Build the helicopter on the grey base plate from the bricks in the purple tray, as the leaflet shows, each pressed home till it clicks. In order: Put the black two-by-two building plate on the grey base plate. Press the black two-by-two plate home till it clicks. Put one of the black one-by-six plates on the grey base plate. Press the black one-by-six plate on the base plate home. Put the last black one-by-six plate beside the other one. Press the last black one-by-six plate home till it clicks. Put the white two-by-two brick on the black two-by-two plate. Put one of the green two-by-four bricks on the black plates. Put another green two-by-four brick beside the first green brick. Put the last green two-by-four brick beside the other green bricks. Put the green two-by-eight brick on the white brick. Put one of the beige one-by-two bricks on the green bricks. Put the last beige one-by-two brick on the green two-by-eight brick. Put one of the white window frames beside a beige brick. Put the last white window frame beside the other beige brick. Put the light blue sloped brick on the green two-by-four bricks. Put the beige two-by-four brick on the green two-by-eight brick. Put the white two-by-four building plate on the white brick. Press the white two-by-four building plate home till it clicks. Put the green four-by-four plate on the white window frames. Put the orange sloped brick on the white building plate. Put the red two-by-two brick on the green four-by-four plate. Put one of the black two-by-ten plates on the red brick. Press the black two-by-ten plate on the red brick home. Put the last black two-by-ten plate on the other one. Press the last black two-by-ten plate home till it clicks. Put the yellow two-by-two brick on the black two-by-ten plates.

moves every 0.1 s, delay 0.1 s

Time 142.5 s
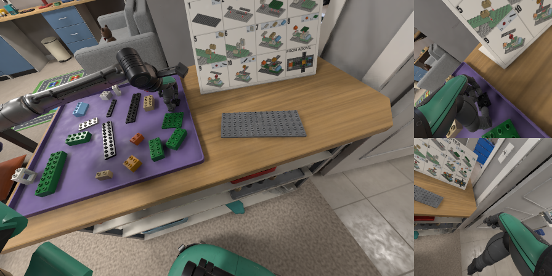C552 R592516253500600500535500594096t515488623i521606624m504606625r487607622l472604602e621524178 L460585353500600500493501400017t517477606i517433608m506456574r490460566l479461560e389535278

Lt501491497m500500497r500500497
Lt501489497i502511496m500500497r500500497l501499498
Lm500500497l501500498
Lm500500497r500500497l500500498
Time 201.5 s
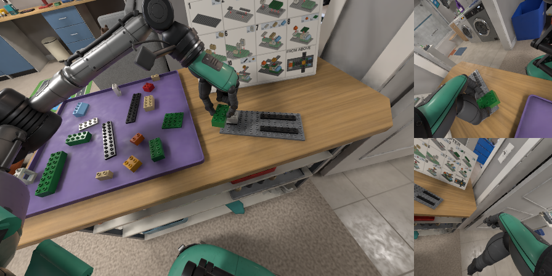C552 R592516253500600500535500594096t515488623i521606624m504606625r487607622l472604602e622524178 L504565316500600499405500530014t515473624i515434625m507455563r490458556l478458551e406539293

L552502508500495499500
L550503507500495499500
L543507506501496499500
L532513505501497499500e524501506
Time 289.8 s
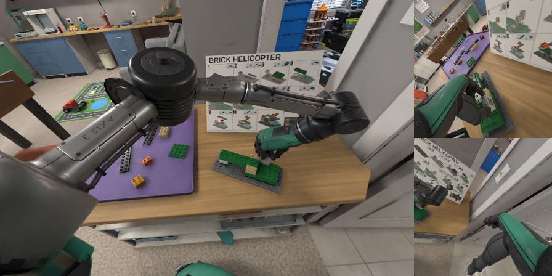C545 R597525264499600500536500593096t515488623i521606624m504606625r487607622l472604602e624533188 L540595317499600500591500458014t515473624i515433625m506455563r490458556l478458551e482528302

L500504500
L500505500
L500507500
L500507500e500507501
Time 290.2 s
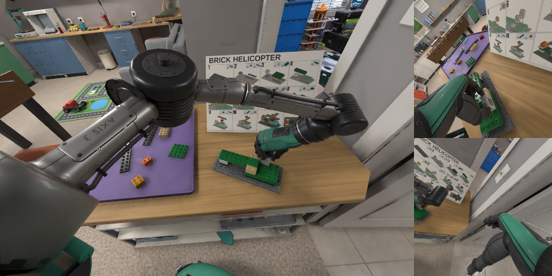C545 R597525264499600500536500593096t515488623i521606624m504606625r487607622l472604602e624533188 L540596317499600500591500458014t515473624i515433625m506455563r490458556l478458551e482528302

L499507500t505465486r500499500e499507501
L499507500500500500500
hold
hold
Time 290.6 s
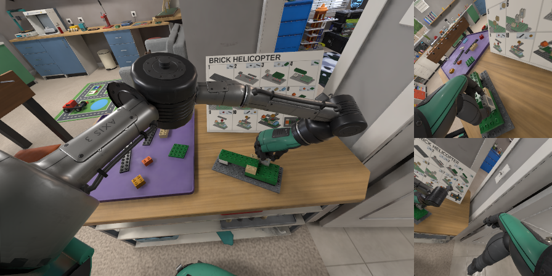C545 R597525264499600500536500593096t515488623i521606624m504606625r487607622l472604602e624533188 L540597317500600500591501458014t515473624i515434625m506455563r490457556l478458551e482529302

hold
L500504500t503481495i503519494
L500503500t500499500i500500501
L500502500t500501500i500499500
L500500500
Li500500499
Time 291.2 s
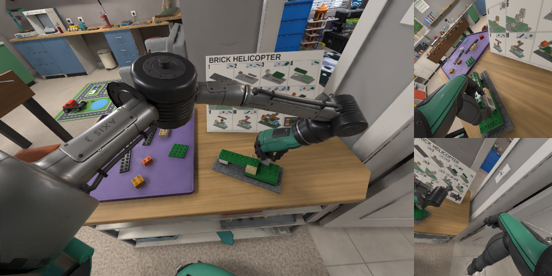C545 R597525264499600500536500593096t515488623i521606624m504606625r487607622l472604602e624533188 L540596317499600500591501458017t515475624i515432626m506455563r490457556l478458551e482529302

Lt500501500i500499500
Lt500503500i500497500
Lt500506499i500495500m500500501r500500501l500500501
L500498501t500507500i500493500m500501505r500501502l501502503
L500495501t500504500i500496500m500500506r500502506l501502506
L500487500m500500506r500501504l500501503e500488499
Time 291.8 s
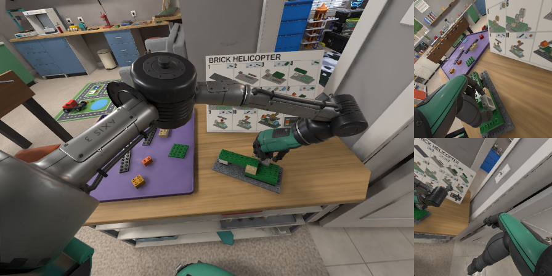C545 R597525264499600500536500593096t515488623i521606624m504606625r487607622l472604602e624533188 L540596317499600500591501458025t515481624i515426625m506455564r490458557l478458552e481529302

L497480500m500500506l501502503e498478499
L485478503500503500500m500501505r500500502l501502503e486470503
L470482507500506500500t500501500i500499500e471470508
L456489511499508500500r500500502l500500502
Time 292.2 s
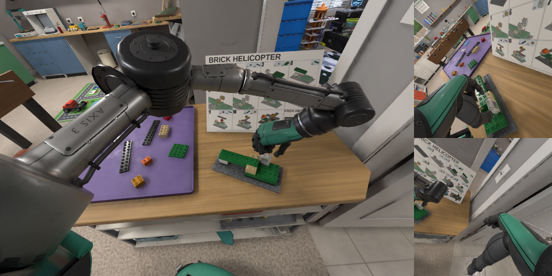C545 R597525264499600500536500593096t515488623i521606624m504606625r487607622l472604602e623533188 L537589318500600501590501457027t515482624i515424625m506456572r490459562l479461557e479521302

L448495513499509500500m500500501r500500502e449480511
L445499514499509500500r500500502l500499501e448477506
L445499513500510501500r500500502e447481502
L446499513500510501500e444491500
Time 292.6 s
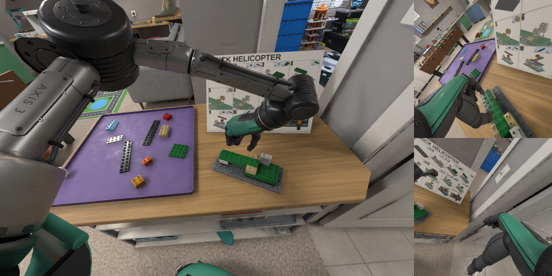C545 R597525264499600500536500593096t515488623i521606624m504606625r487607622l472604602e624533188 L517586323500600500584500445028t515483624i515424625m506456574r490459564l478461559e458511306

L446499514500510500500r500501501e441494496
L445501513499510500500e440503493
L445500512499510501500
L445501511500510501500
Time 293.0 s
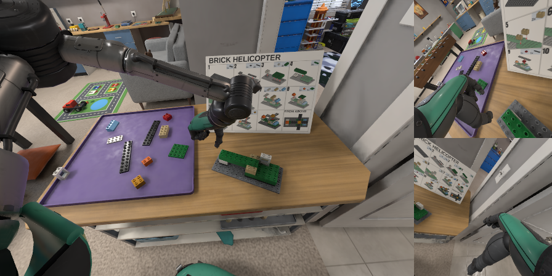C545 R597525264499600500536500593096t515488623i521606624m504606625r487607622l472604602e623533188 L493586329500600500574500433028t515483624i515423625m506456574r490460566l479461559e432509305

L445500509500510500500
L445501507500510500500e436524469
L445501505500510500500e436538462
L445502503500510500500e441542453
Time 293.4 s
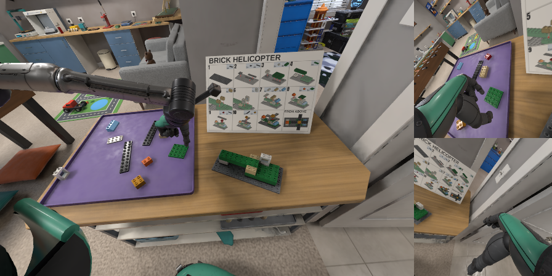C545 R597525264499600500536500593096t515488623i521606624m504606625r487607622l472604602e623533188 L469587333500600500563500422028t515483624i515423625m506456574r490460566l479461559e405515294

L444502502500510500500e450541444
L444501501501510500500
L444502498501510501500
L444503496500510501500
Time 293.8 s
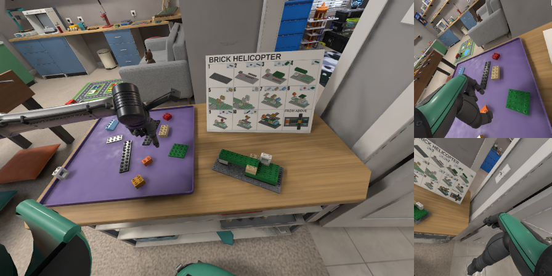C545 R597525264499600500536500593096t515488623i521606624m504606625r487607622l472604602e624533188 L445587334501600500550500414028t515483624i515423625m506456574r490460566l479461559e382533270

L444503495500510500500
L444503494500510500500
L444503492500510500500
L445503490500510500500
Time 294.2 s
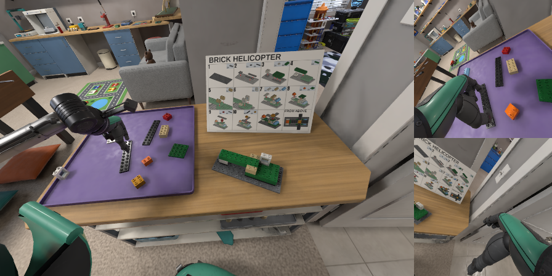C545 R597525264499600500536500593096t515488623i521606624m504606625r487607622l472604602e624533188 L421588332500600500537500407028t515483624i515423625m506456574r490460566l479461559e376546242

L445504488501510500500e508514453
L446504487501510501500e509511460
L446504487500510500500e508506467
L445504487500510500500e507503476
